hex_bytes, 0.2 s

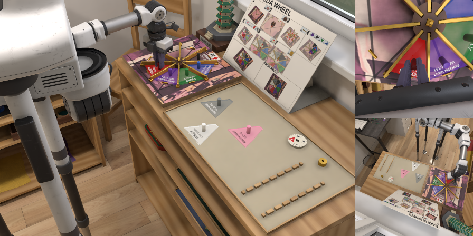R -108 892 1373, 0 100 -1, 78 0 -63, 13. Base. Camera 939, -3 65 76, 100 4 0

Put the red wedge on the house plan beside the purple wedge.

800800800800800800C8D800800800
